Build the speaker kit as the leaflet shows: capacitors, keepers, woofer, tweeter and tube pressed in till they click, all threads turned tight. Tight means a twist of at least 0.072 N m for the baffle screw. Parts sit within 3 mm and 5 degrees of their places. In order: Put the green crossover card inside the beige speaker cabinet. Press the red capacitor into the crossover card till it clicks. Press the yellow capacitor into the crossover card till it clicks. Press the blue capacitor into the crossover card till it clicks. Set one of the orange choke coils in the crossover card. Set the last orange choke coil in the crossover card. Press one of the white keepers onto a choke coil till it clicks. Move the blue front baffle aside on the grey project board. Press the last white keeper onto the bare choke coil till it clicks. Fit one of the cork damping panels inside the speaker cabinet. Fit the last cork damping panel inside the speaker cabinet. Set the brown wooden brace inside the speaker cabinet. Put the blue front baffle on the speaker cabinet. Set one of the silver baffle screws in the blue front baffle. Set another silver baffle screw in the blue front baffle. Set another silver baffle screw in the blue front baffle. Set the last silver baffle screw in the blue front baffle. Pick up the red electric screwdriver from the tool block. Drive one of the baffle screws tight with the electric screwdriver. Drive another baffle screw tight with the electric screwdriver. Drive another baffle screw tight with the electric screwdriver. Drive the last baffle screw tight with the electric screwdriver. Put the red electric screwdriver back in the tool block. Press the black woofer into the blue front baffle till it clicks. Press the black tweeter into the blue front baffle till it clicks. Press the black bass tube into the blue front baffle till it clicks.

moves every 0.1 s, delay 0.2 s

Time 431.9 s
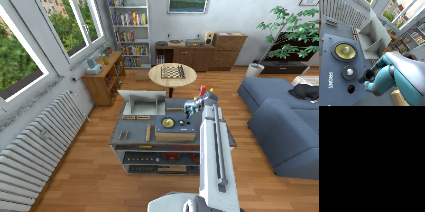C543 R555661401500600501431500573012t515524622i515570623m507532570r492528564l483531557e570613361

R502513498
R501505500500500500500
hold
hold
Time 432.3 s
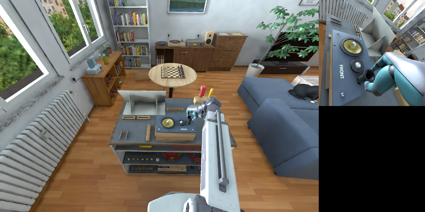C543 R558666396500600500431500573012t515524622i515570623m507532570r492528564l483531557e573617354

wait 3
R500501501
R500504502
R501506503t501517495r500501498
R501506503
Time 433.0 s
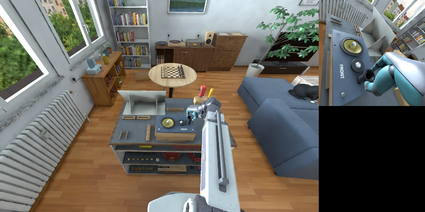C543 R558667396500600501431500573012t515524622i515570623m507532570r492528564l483531557e573618354

R501505501
R500505501
R500505501
R500506501
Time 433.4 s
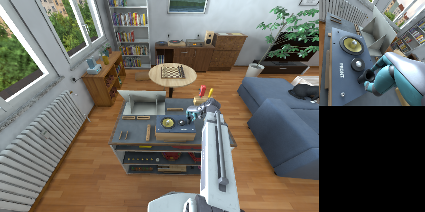C543 R558669397500600501431500573012t515524622i515570623m507532570r492529564l483531556e573620354

R501506500
R501506500
R500505501
R500505501
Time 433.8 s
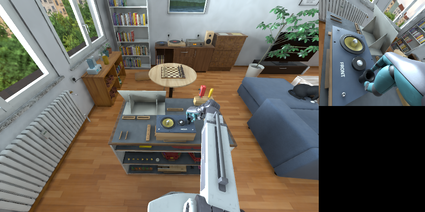C543 R558671397500600501431500573012t515524622i515570623m507532570r492529564l483531556e573622354

R500506501
R501506501
R501506501
R500506500
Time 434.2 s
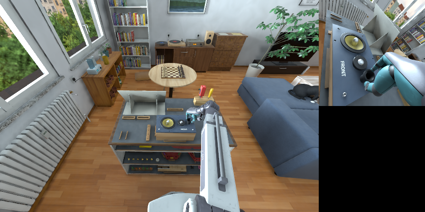C543 R558674397500600501431500573012t515524622i515570623m507532570r492529564l483531556e573624354

R500505500
R501505501
R501506501
R500506501
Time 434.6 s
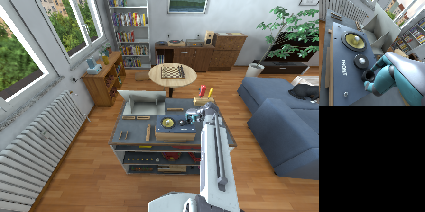C543 R558677397500600501431500573012t515524622i515570623m507532570r492529564l483531556e573626354

R500505500
R500506500
R501506501
R501506501
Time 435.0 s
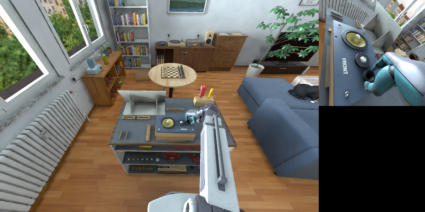C543 R558679397500600501431500573013t515523622i515570623m507532570r492529564l483531556e573627354

R500505501
R500500501
hold
hold
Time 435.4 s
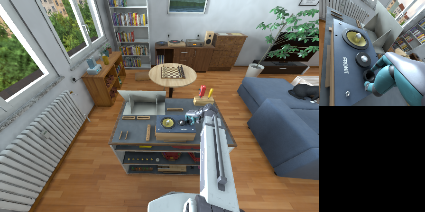C543 R558680397501600500431500573012t514524622i515570623m507532570r492529564l483531556e573629355

hold
hold
hold
Rt501511498i502490499r500500499
R501499501t500502500i500498500r500500499
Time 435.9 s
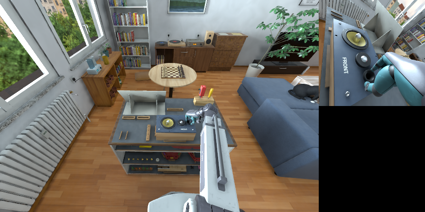C543 R558680397500600501431500573013t514523622i515570623m507532570r492529564l483531556e573629355

R501498501t500499500i500501500r499500500l499500500
Rr499500500l500500499
R500499500t500500499i500501500r500500499l501500500
R500499500i500501500r501500500l501500500
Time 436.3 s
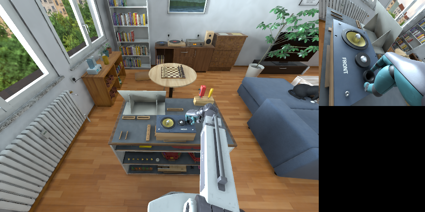C543 R558680397500600501431500573015t514521622i515571623m507532570r492529564l482531556e573628355

R500499501t500497500i500504500
Rt501492500i500510499m500500505r499501505l500500506
Rm499502511r499500506l500499507
Rt501496500i500505500m500502508r499500504l500500506
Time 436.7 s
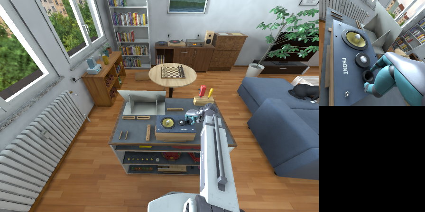C543 R558679397500600501431500573019t514520622i515574623m507532570r493529564l483531556e573628354

Rt501500500i500500499m500501504r499502508l500501509
R500499500t500501500i500499500m500501503
R500496500498500498500t500501500r500502506
R500493501496500497500m499503507
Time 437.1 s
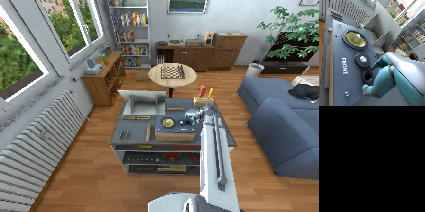C543 R558679397500600501431500573027t515514622i515580623m507534579r491530574l482531566e573628355

R499491501495500496500m500501504r500500501l500501502
R500492501496500496500m500501503l500501502
R500495501m500501502
hold
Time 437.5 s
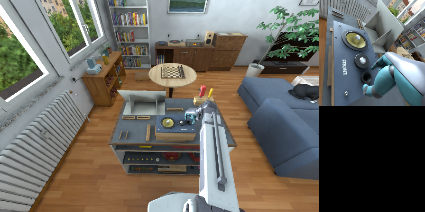C543 R558676396505600495431507572028t515515622i515580623m506535585r492531578l482532569e571624356

hold
Rt500499500i500502500
Rt500503500i500499500
Rt500506500i500495500
Rt500510500i500491500
Rt500509500i500491500
Ri500493500
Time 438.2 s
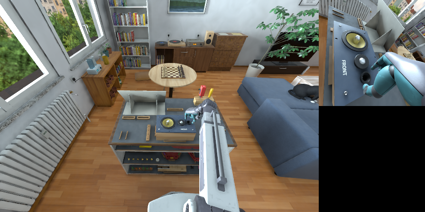C543 R558675397506600494431508572026t515517622i515579623m506536587r491531578l482532570e571623357

Rt500504500i500492499
Rt500502500
Rt500503500
Rt500504500
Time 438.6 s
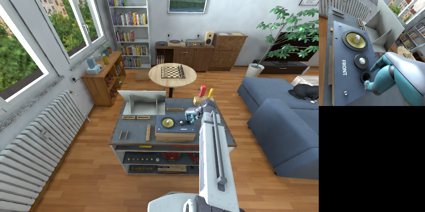C543 R558675397506600494431508572012t515526622i515569623m506536587r491531578l482532570e571623357

Ri500501500
hold
hold
Ri500503501
Rt501513496i501492499m500499498r500499498l500500499
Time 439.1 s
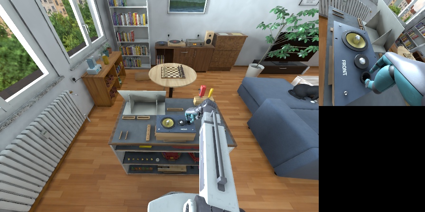C543 R558675397506600494431508572006t515530622i515566622m506537587r491531578l482532570e571623357

Rt499500500i500503500m500499500r500500499l500500501
Ri500501500m500500501
Rt500501500i500498500m500500501l500500501
Rt502521491i503477494m500499497r500499496l501500498
Rt500498500i499503500m500501500r500500499l500501501
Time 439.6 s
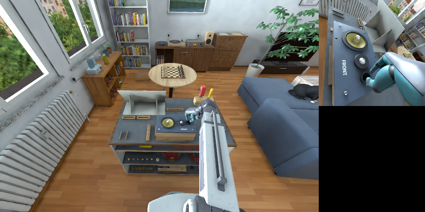C543 R558675397506600494431508572003t515533621i516566622m506536587r491531578l482532570e571623357

Ri499507501r500500501
Rt499491504i499507502m500500501
Rt500495502i500502501
Rl501500500
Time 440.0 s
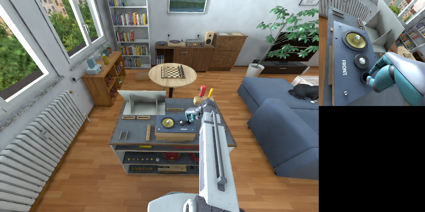C543 R558675397506600494431508572000t515536620i516563622m506537586r491531578l482532570e571623357

R500502500
R500504500
R501506501
R501506501
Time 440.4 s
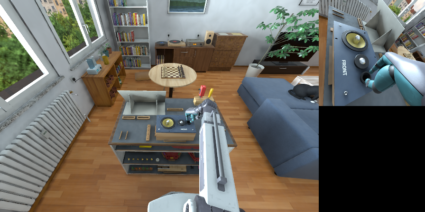C543 R558675396506600494431508572004t515531622i516565623m506536587r491531579l482532571e571623357

R500506501
R500506500
R501506500
R501508500
